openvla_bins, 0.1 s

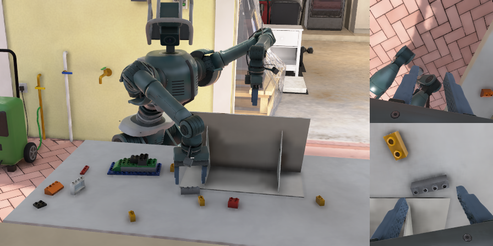R 17 190 1545, -3 86 52, -100 3 -9, 77. L 298 -94 1990, -1 94 33, -6 33 -94, 40. Base. Camera 737, 1 -94 -33

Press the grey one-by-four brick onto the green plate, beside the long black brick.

128 135 130 128 128 128 177 128 128 128 128 128 128 92 128 128 128
